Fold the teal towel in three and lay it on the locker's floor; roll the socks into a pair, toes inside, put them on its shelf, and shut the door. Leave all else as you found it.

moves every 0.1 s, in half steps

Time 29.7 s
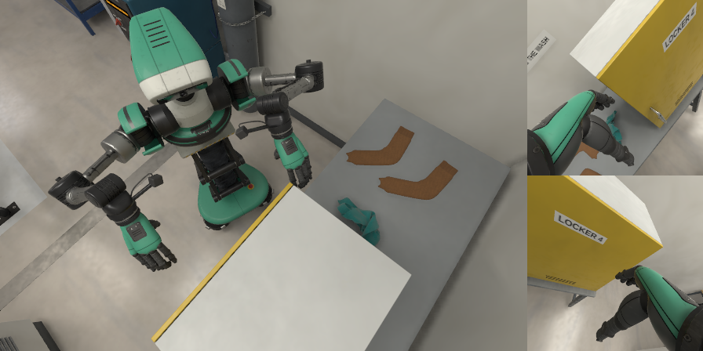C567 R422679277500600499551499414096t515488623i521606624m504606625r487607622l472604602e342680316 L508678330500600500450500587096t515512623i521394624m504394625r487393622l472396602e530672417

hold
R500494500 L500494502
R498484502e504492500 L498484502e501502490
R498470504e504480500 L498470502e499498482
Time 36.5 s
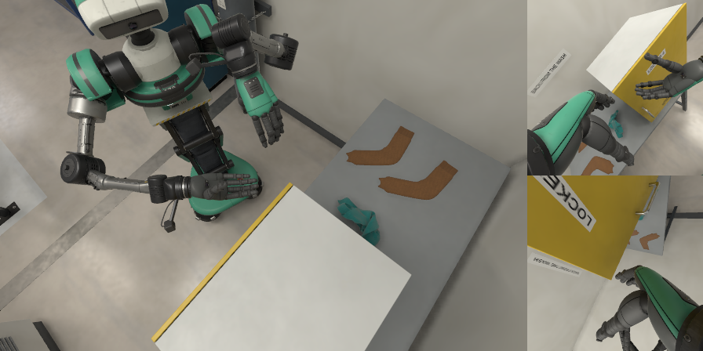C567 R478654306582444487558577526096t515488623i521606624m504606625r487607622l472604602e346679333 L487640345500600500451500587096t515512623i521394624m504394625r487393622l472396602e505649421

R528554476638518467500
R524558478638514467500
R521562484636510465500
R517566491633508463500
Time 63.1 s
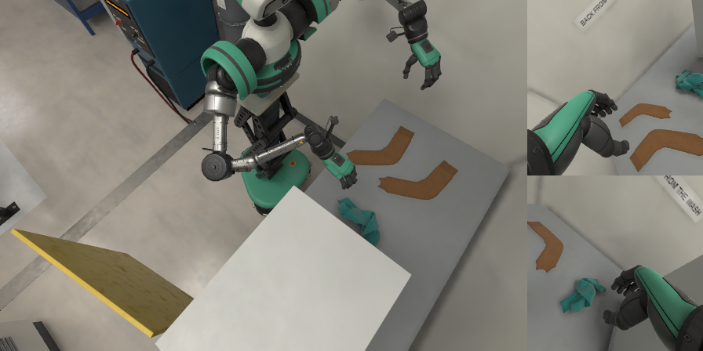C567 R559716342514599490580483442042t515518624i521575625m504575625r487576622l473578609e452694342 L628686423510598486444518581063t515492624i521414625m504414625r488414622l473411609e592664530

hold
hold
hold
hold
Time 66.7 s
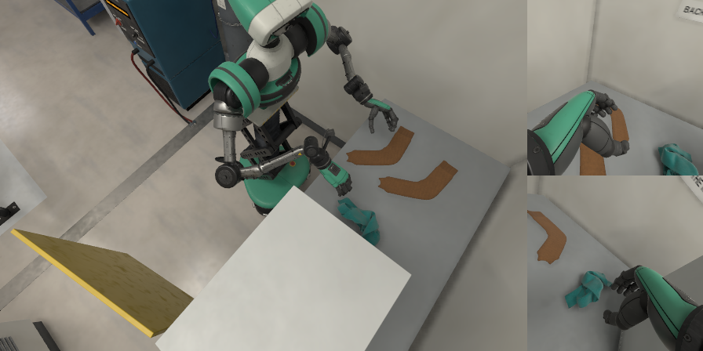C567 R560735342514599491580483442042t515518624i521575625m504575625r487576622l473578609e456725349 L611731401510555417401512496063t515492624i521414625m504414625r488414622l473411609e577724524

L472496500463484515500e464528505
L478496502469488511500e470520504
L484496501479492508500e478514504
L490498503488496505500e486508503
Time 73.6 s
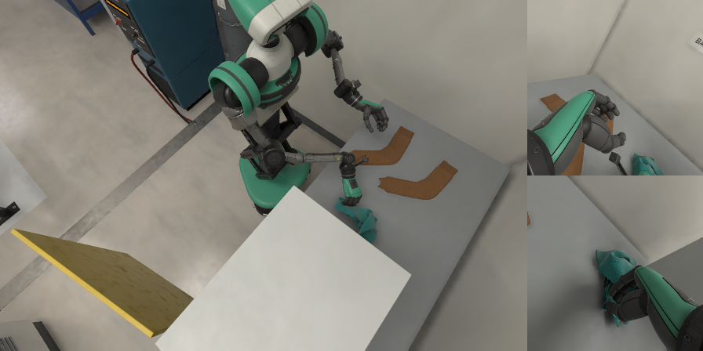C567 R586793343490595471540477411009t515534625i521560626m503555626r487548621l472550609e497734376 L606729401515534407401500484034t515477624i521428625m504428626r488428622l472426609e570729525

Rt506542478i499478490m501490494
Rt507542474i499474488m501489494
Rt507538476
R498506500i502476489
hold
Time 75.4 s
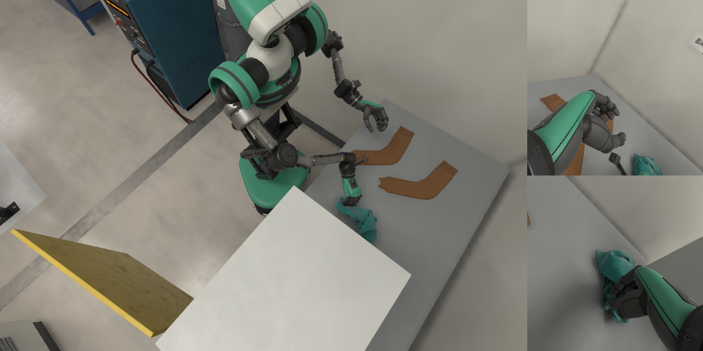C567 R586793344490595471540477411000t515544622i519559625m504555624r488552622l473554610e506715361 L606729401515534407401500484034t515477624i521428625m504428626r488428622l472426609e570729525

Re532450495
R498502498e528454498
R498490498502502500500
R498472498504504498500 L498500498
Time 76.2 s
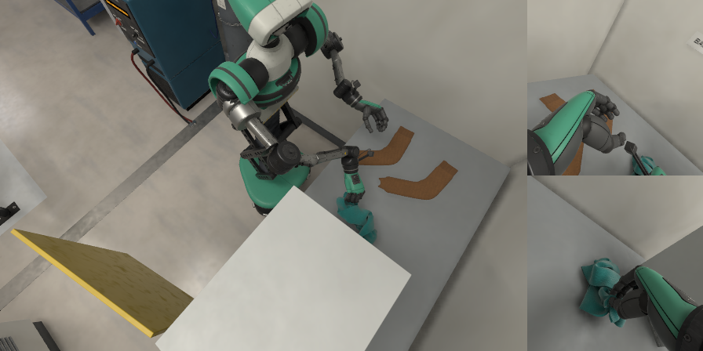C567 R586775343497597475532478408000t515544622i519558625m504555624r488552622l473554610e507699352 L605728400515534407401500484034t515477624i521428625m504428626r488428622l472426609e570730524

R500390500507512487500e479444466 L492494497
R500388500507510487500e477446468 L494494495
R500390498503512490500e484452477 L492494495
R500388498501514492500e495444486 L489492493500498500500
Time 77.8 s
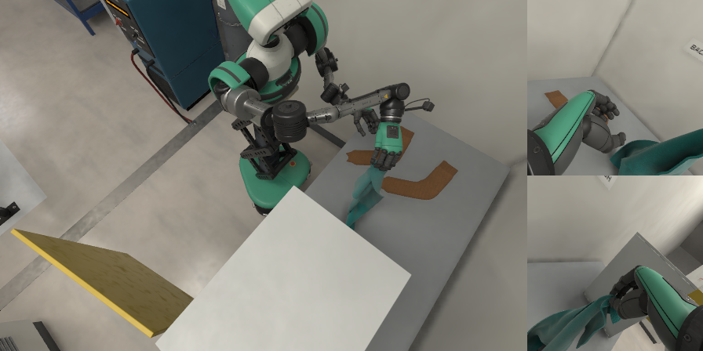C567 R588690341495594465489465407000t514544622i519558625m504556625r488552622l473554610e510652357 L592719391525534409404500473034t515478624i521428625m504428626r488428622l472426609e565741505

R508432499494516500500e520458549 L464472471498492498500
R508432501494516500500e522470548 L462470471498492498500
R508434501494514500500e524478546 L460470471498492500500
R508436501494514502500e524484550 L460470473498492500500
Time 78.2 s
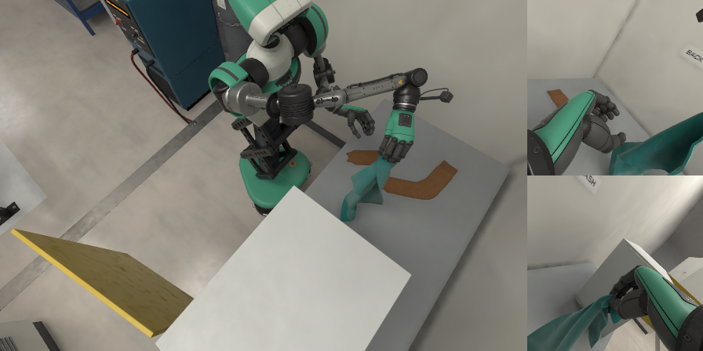C567 R589678341491592463480462410000t514544622i519558625m504556625r488552622l473554610e514646366 L586714386530533411405500468034t515478624i521428625m504428626r488428622l472426609e561745491

R508438499494514502500e525482556 L462470473498492498500
R508444501494514500500e525488556 L464474475498492498500
R506454502494510498500e520494545 L472478480498494500500
R504470502496506500500e515500531 L483486487
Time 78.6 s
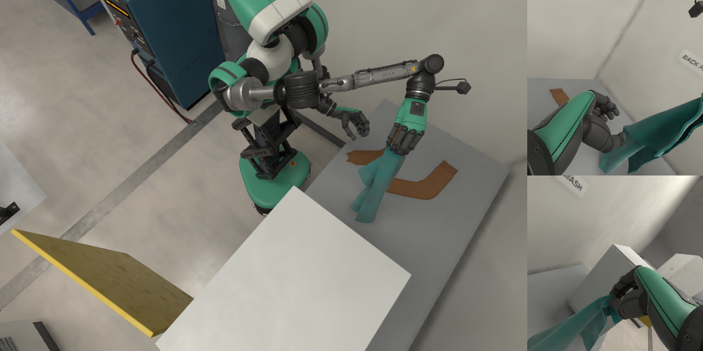C567 R591666341487591461472458414000t514544622i519558625m504556625r488552622l473554610e519643377 L579709381536531412407500462034t515478624i521428625m504428626r488428622l472426609e557746479

R502486500e507502515 L492494495
hold
L500500500500500500500
L500500500
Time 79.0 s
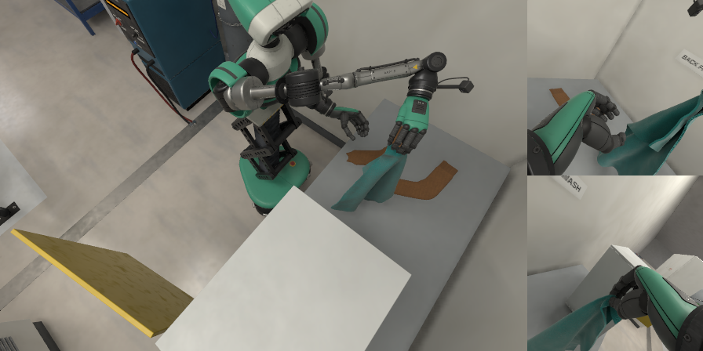C567 R591665341486591460472458414000t514544622i519558625m504556625r488552622l473554610e520644379 L578708380536531412407500462034t515478624i521428625m504428626r488428622l472426609e556746477

hold
hold
hold
hold
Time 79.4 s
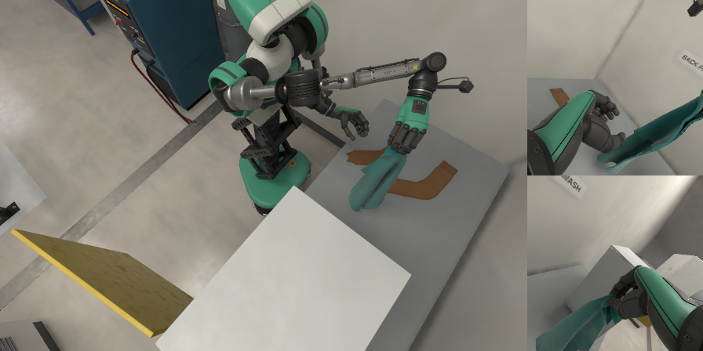C567 R591665341486591460472458414000t514544622i519558625m504556625r488552622l473554610e520644379 L578708380536531412407500462034t515478624i521428625m504428626r488428622l472426609e556746477

hold
hold
hold
hold
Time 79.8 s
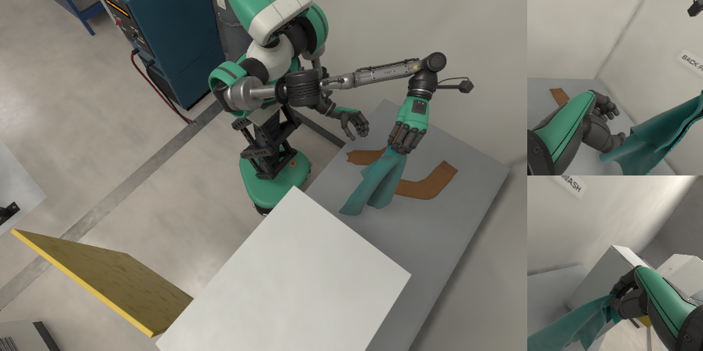C567 R591665341486591460472458414000t514544622i519558625m504556625r488552622l473554610e520644379 L578708380536531412407500462034t515478624i521428625m504428626r488428622l472426609e556746477

hold
hold
hold
hold
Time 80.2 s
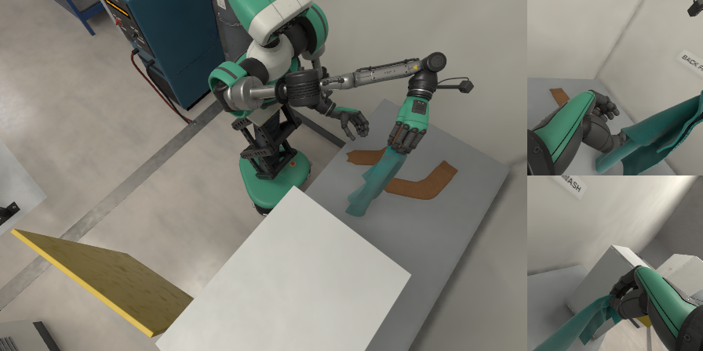C567 R591665341486591460472458414000t514545622i519558625m504556625r488552622l473554610e520644379 L578708380536531412407500462034t515478624i521428625m504428626r488428622l472426609e556746477

hold
hold
hold
hold
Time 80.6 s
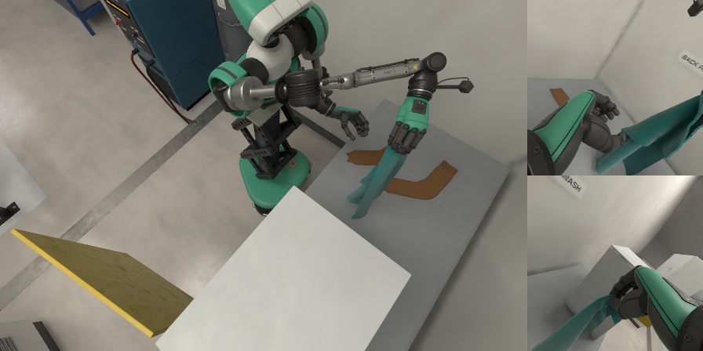C567 R591665341486591460472458414000t514544622i519558625m504556625r488552622l473554610e520644379 L578708380536531412407500462034t515478624i521428625m504428626r488428622l472426609e556746477

hold
hold
hold
hold
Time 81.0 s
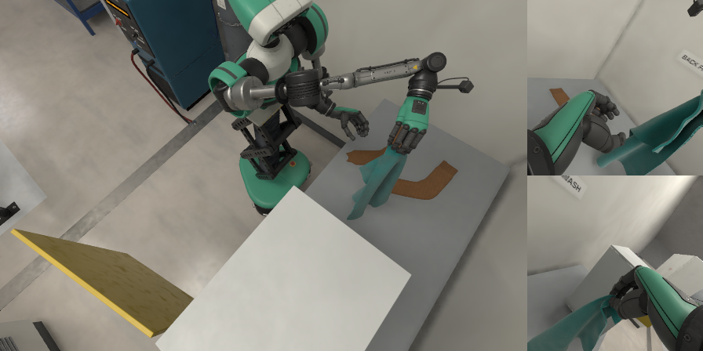C567 R591665341486591460472458414000t514544622i519558625m504556625r488552622l473554610e520644379 L578708380536531412407500462034t515478624i521428625m504428626r488428622l472426609e556746477

hold
hold
hold
hold
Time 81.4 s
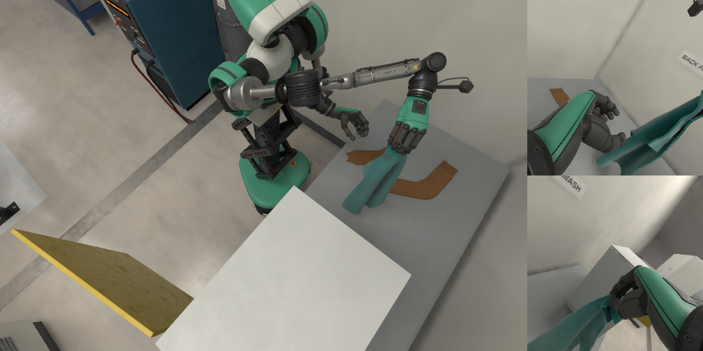C567 R591665341486591460472458414000t514544622i519558625m504556625r488552622l473554610e520644379 L578708380536531412407500462034t515478624i521428625m504428626r488428622l472426609e556746477

hold
hold
hold
hold
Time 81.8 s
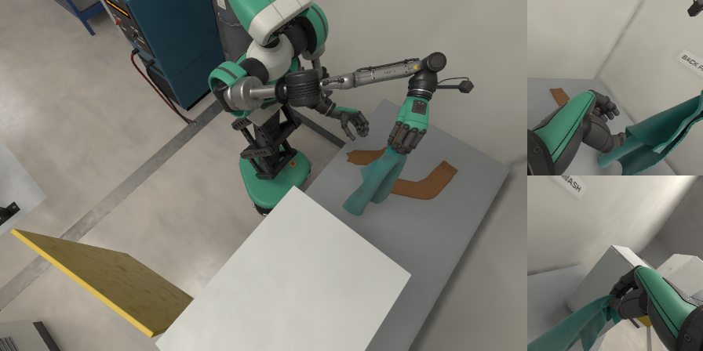C567 R591665341486591460472458414000t514544622i519558625m504556625r488552622l473554610e520644379 L578708380536531412407500462034t515478624i521428625m504428626r488428622l472426609e556746477

hold
hold
hold
hold
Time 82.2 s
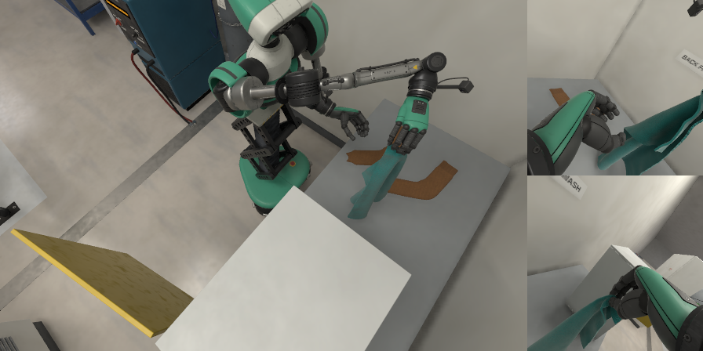C567 R591665341486591460472458414000t514544622i519558625m504556625r488552622l473554610e520644379 L578708380536531412407500462034t515478624i521428625m504428626r488428622l472426609e556746477

hold
hold
hold
hold
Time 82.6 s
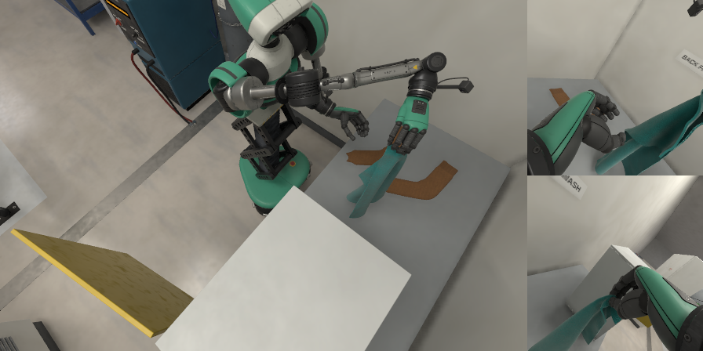C567 R591665341486591460472458414000t514544622i519558625m504556625r488552622l473554610e520644379 L578708380536531412407500462034t515478624i521428625m504428626r488428622l472426609e556746477

hold
hold
hold
hold
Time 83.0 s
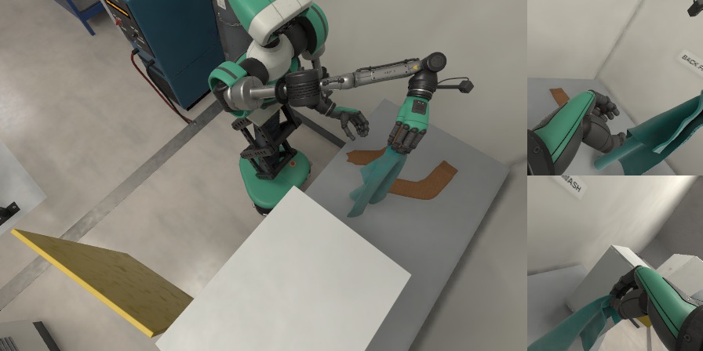C567 R591665341486591460472458414000t514544622i519558625m504556625r488552622l473554610e520644379 L578708380536531412407500462034t515478624i521428625m504428626r488428622l472426609e556746477

hold
hold
hold
hold
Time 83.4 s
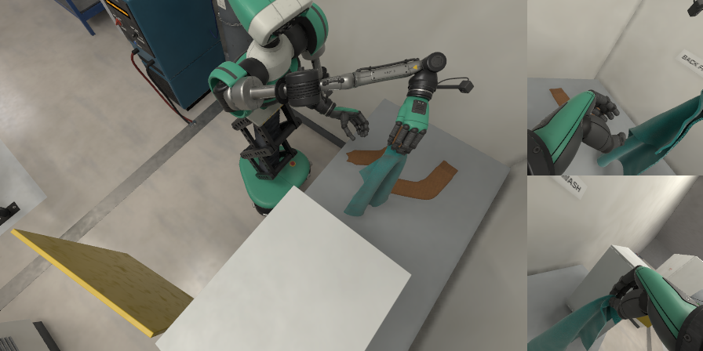C567 R591665341486591460472458414000t514544622i519558625m504556625r488552622l473554610e520644379 L578708380536531412407500462034t515478624i521428625m504428626r488428622l472426609e556746477

hold
hold
hold
hold
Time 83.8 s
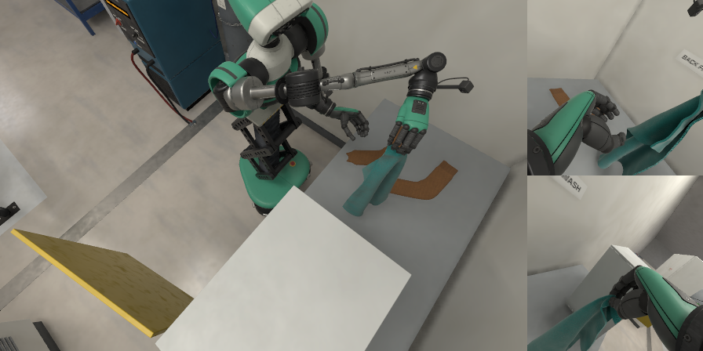C567 R591665341486591460472458414000t514545622i519558625m504556625r488552622l473554610e520644379 L578708380536531412407500462034t515478624i521428625m504428626r488428622l472426609e556746477

hold
hold
hold
hold
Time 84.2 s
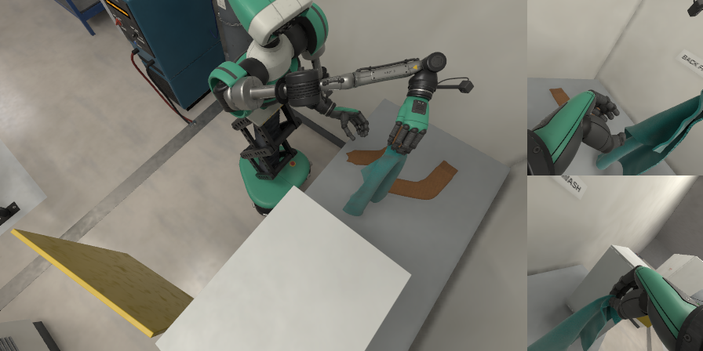C567 R591665341486591460472458414000t514544622i519558625m504556625r488552622l473554610e520644379 L578708380536531412407500462034t515478624i521428625m504428626r488428622l472426609e556746477

hold
hold
hold
hold
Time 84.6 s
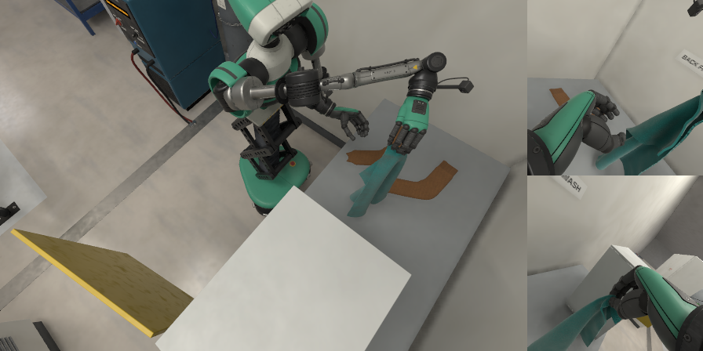C567 R591665341486591460472458414000t514544622i519558625m504556625r488552622l473554610e520644379 L578708380536531412407500462034t515478624i521428625m504428626r488428622l472426609e556746477

hold
hold
hold
hold
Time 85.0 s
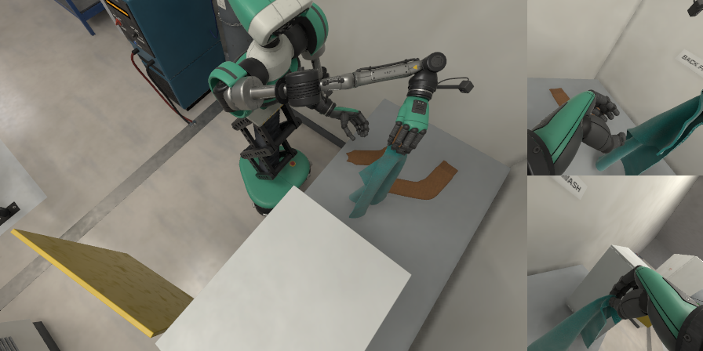C567 R591665341486591460472458414000t514544622i519558625m504556625r488552622l473554610e520644379 L578708380536531412407500462034t515478624i521428625m504428626r488428622l472426609e556746477

hold
hold
hold
hold
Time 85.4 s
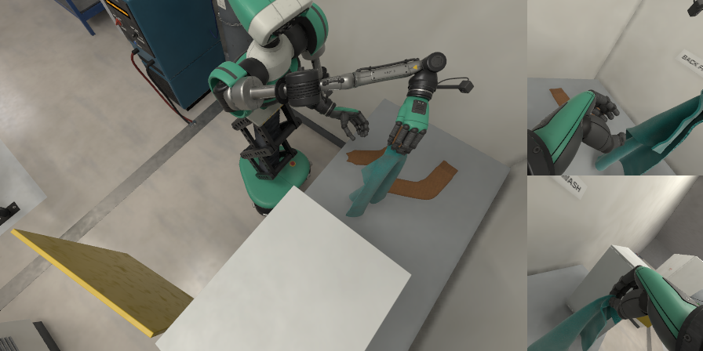C567 R591665341486591460472458414000t514544622i519558625m504556625r488552622l473554610e520644379 L578708380536531412407500462034t515478624i521428625m504428626r488428622l472426609e556746477

hold
hold
hold
hold
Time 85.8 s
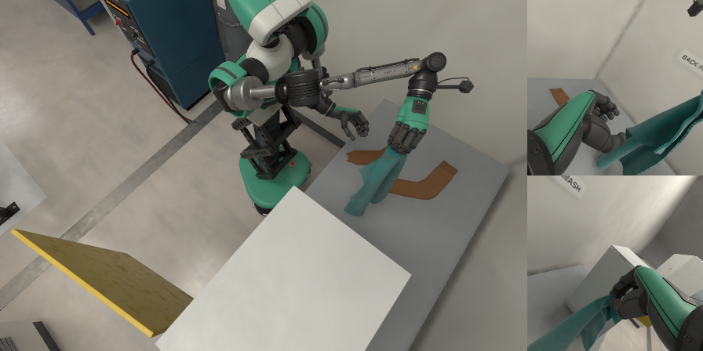C567 R591665341486591460472458414000t514544622i519558625m504556625r488552622l473554610e520644379 L578708380536531412407500462034t515478624i521428625m504428626r488428622l472426609e556746477

hold
hold
hold
hold
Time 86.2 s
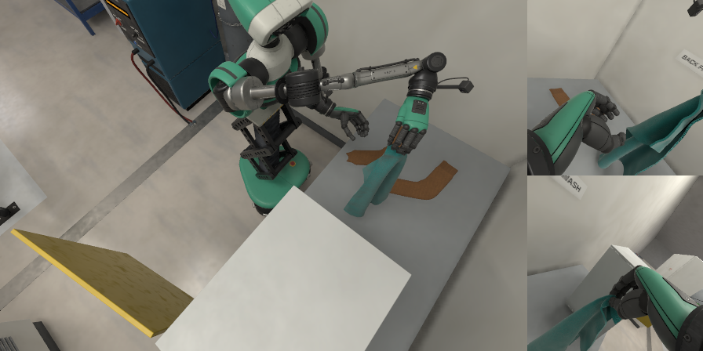C567 R591665341486591460472458414000t514545622i519558625m504556625r488552622l473554610e520644379 L578708380536531412407500462034t515478624i521428625m504428626r488428622l472426609e556746477

hold
hold
hold
hold
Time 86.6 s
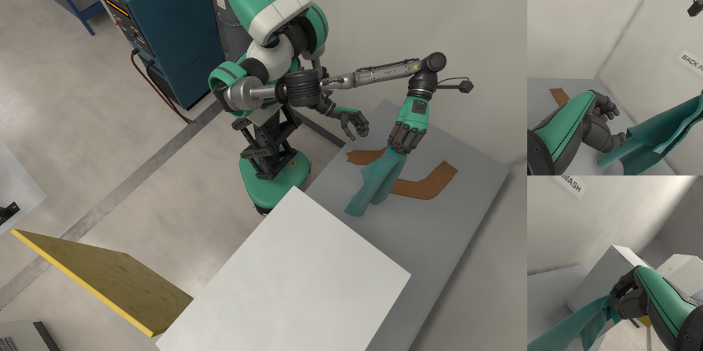C567 R591665341486591460472458414000t514544622i519558625m504556625r488552622l473554610e520644379 L578708380536531412407500462034t515478624i521428625m504428626r488428622l472426609e556746477

hold
hold
hold
hold
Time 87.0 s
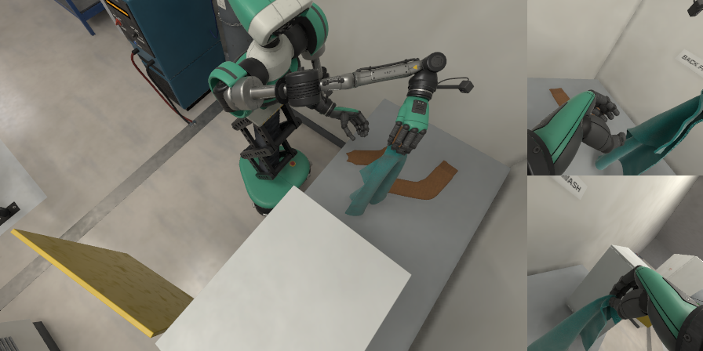C567 R591665341486591460472458414000t514544622i519558625m504556625r488552622l473554610e520644379 L578708380536531412407500462034t515478624i521428625m504428626r488428622l472426609e556746477

hold
hold
hold
hold
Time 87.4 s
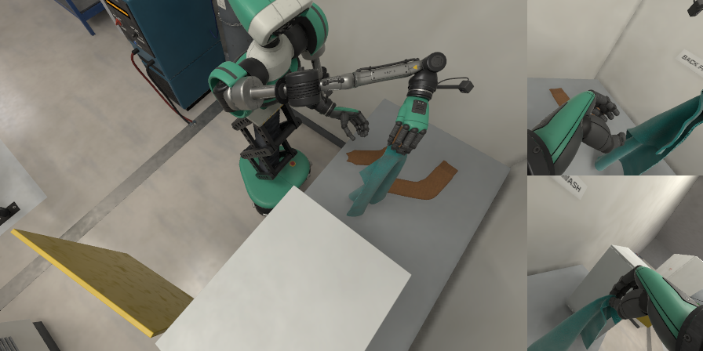C567 R591665341486591460472458414000t514544622i519558625m504556625r488552622l473554610e520644379 L578708380536531412407500462034t515478624i521428625m504428626r488428622l472426609e556746477

hold
hold
hold
hold
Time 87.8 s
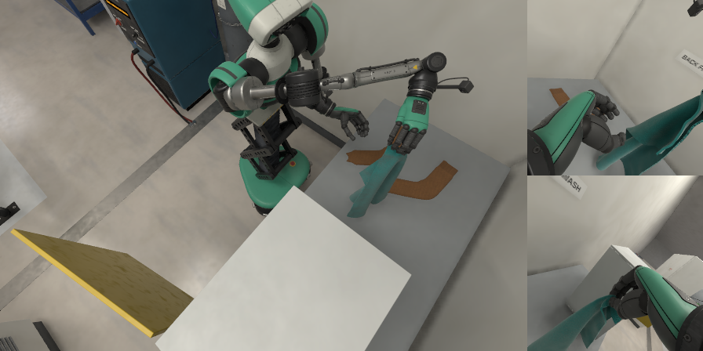C567 R591665341486591460472458414000t514544622i519558625m504556625r488552622l473554610e520644379 L578708380536531412407500462034t515478624i521428625m504428626r488428622l472426609e556746477

hold
hold
hold
hold
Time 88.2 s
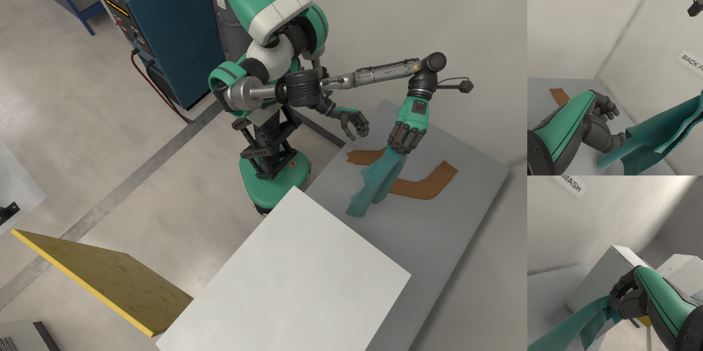C567 R591665341486591460472458414000t514545622i519558625m504556625r488552622l473554610e520644379 L578708380536531412407500462034t515478624i521428625m504428626r488428622l472426609e556746477

hold
hold
hold
hold
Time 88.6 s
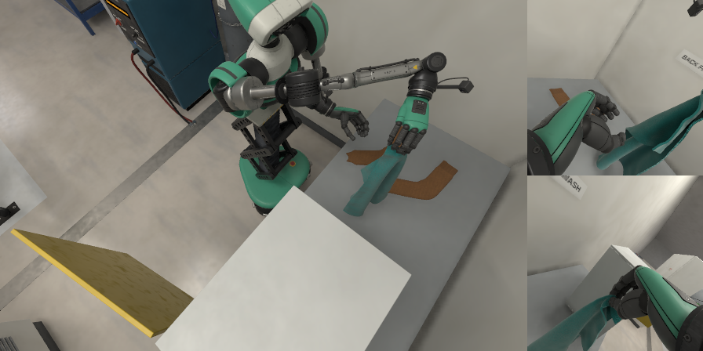C567 R591665341486591460472458414000t514545622i519558625m504556625r488552622l473554610e520644379 L578708380536531412407500462034t515478624i521428625m504428626r488428622l472426609e556746477

hold
hold
hold
hold
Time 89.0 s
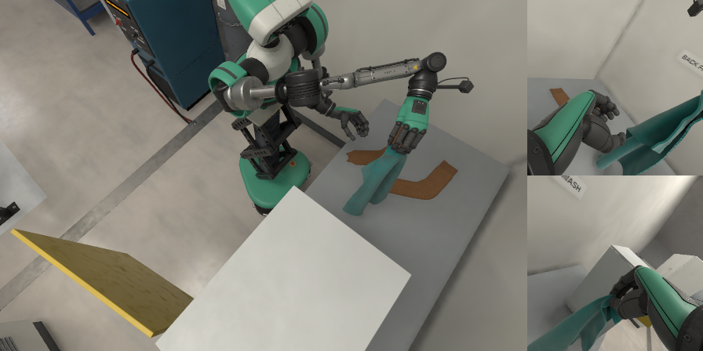C567 R591665341486591460472458414000t514545622i519558625m504556625r488552622l473554610e520644379 L578708380536531412407500462034t515478624i521428625m504428626r488428622l472426609e556746477

hold
hold
hold
hold
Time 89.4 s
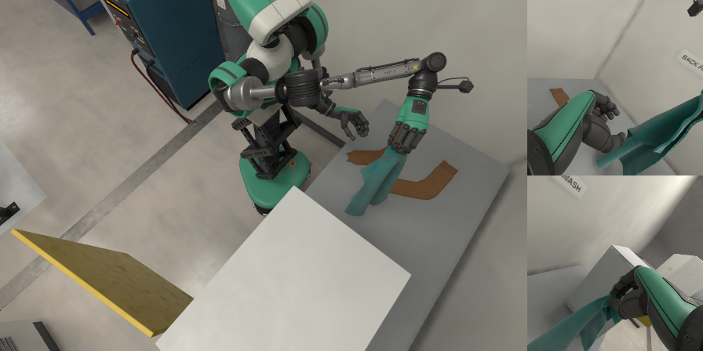C567 R591665341486591460472458414000t514545622i519558625m504556625r488552622l473554610e520644379 L578708380536531412407500462034t515478624i521428625m504428626r488428622l472426609e556746477

hold
hold
hold
hold
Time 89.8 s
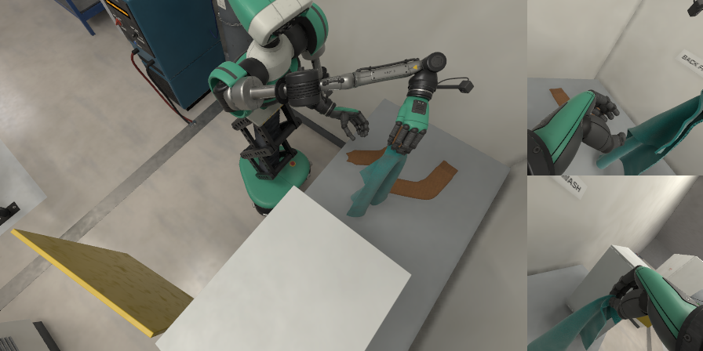C567 R591665341486591460472458414000t514544622i519558625m504556625r488552622l473554610e520644379 L578708380536531412407500462034t515478624i521428625m504428626r488428622l472426609e556746477

hold
hold
hold
hold
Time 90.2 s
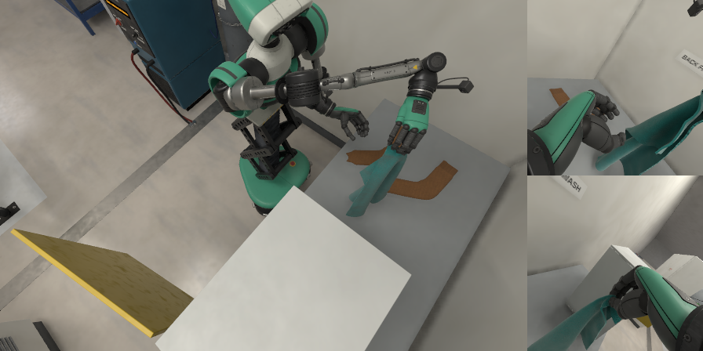C567 R591665341486591460472458414000t514544622i519558625m504556625r488552622l473554610e520644379 L578708380536531412407500462034t515478624i521428625m504428626r488428622l472426609e556746477

hold
hold
hold
hold
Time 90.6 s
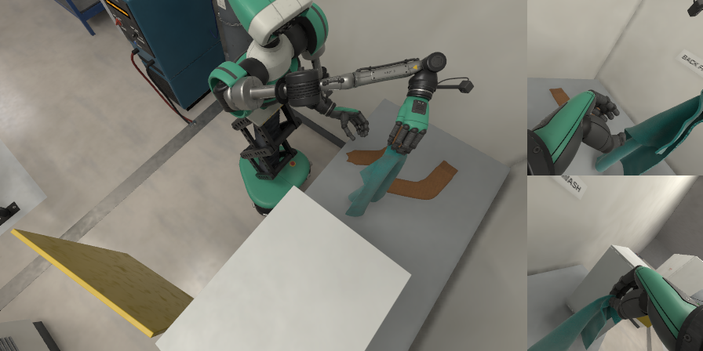C567 R591665341486591460472458414000t514544622i519558625m504556625r488552622l473554610e520644379 L578708380536531412407500462034t515478624i521428625m504428626r488428622l472426609e556746477

hold
hold
hold
hold
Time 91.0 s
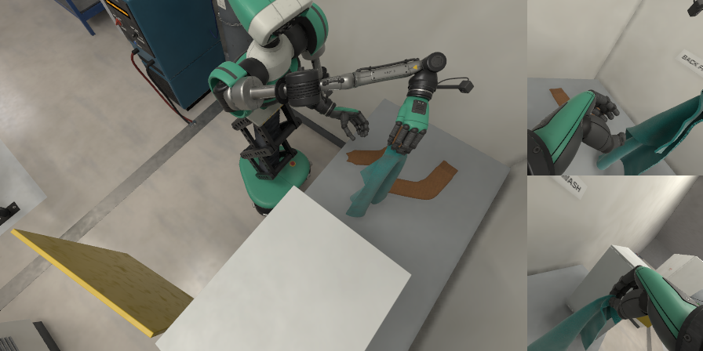C567 R591665341486591460472458414000t514544622i519558625m504556625r488552622l473554610e520644379 L578708380536531412407500462034t515478624i521428625m504428626r488428622l472426609e556746477

hold
hold
hold
hold
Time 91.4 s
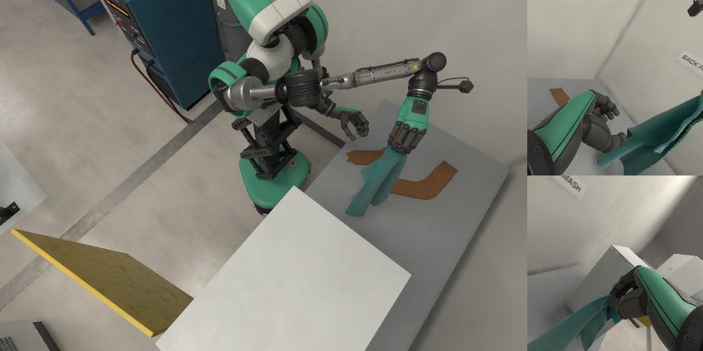C567 R591665341486591460472458414000t514544622i519558625m504556625r488552622l473554610e520644379 L578708380536531412407500462034t515478624i521428625m504428626r488428622l472426609e556746477

hold
hold
hold
hold
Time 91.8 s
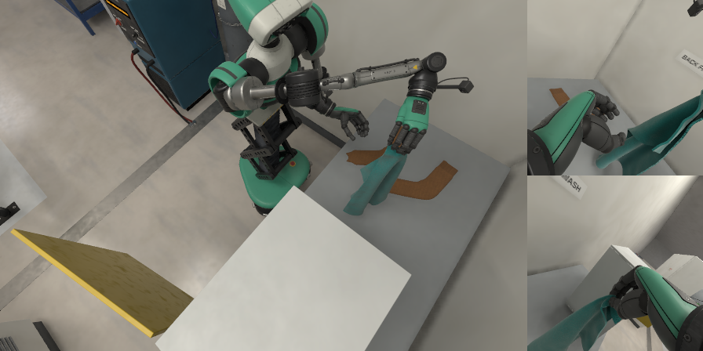C567 R591665341486591460472458414000t514544622i519558625m504556625r488552622l473554610e520644379 L578708380536531412407500462034t515478624i521428625m504428626r488428622l472426609e556746477

L499500484t500501500i500499500r500499500l500499500
L497498464498500498500t500502500m500499499
L495498434e498488446
L493496412496500498500m500499500l500499500e494482428
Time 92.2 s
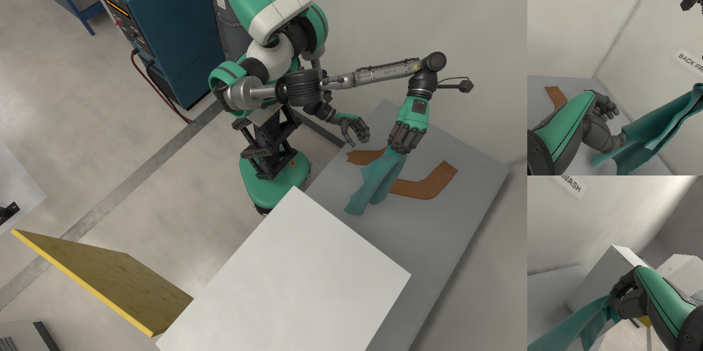C567 R591665341486591460472458414000t514545622i519558625m504556625r488552622l473554610e520644379 L577708371536530412407500462036t514479624i521428625m504428625r488427622l472425609e556745471

L494496398496500498500e490478421
L494498398496500498500e502468422
L501504410e527458434
L508508425e542454446
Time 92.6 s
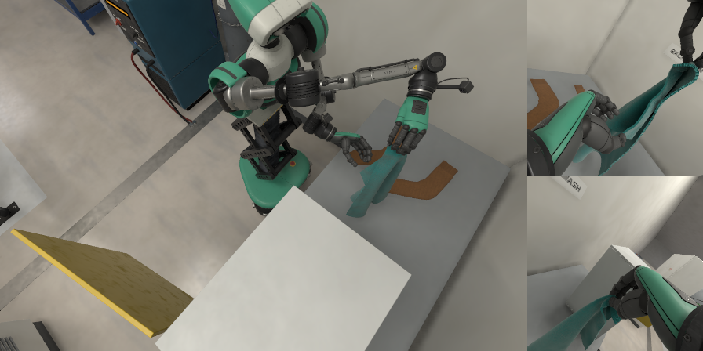C567 R591665341486591460472458414000t514545622i519558625m504556625r488552622l473554610e520644379 L577708351537528411408500462037t514479624i521428625m504427625r488427622l472425609e557739456

L517510440e541458461
L518512452e534464471
L515510467e524472480
L510506477e517480489
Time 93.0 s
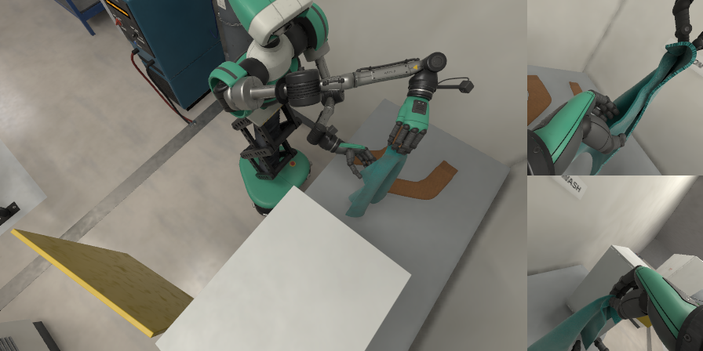C567 R591665341486591460472458414000t514545622i519558625m504556625r488552622l473554610e520643379 L580710343537528411408500462037t514479624i521428625m504427625r488427622l472425609e563731449

L505502490e509490493
hold
L500500502500500500500
hold
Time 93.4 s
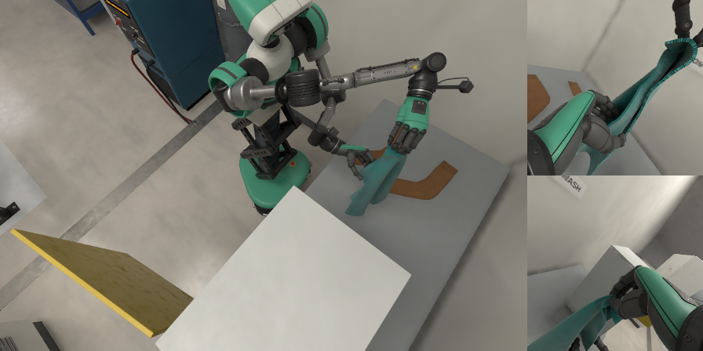C567 R591665341486591460472458414000t514545622i519558625m504556625r488552622l473554610e520644379 L580711341536528411407500462037t514479624i521428625m504427625r488427622l472425609e565730448

hold
hold
hold
hold
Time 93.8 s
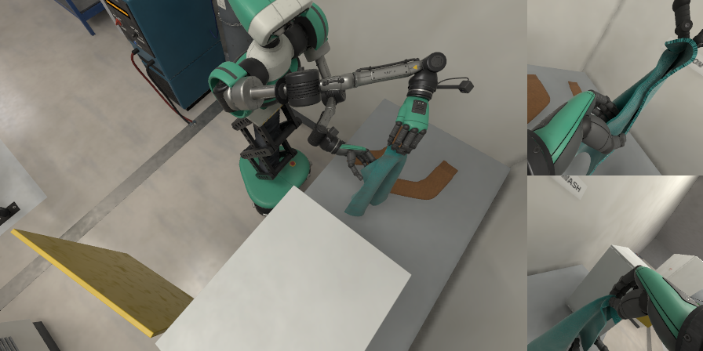C567 R591665341486591460472458414000t514545622i519558625m504556625r488552622l473554610e520644379 L580711341536528411407500462037t514479624i521428625m504427625r488427622l472425609e565730448

hold
hold
hold
hold
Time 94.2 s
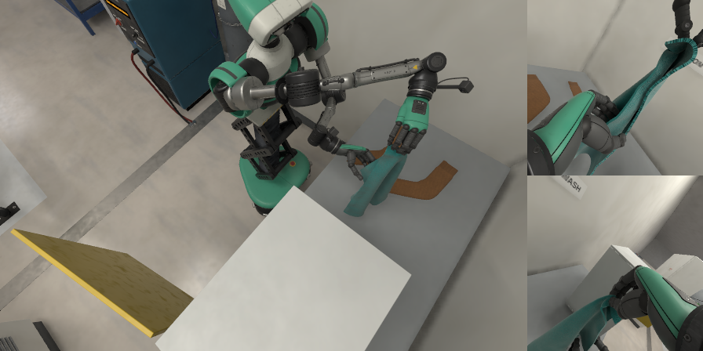C567 R591665341486591460472458414000t514545622i519558625m504556625r488552622l473554610e520644379 L580711341536528411407500462037t514479624i521428625m504427625r488427622l472425609e565730448

hold
hold
hold
hold
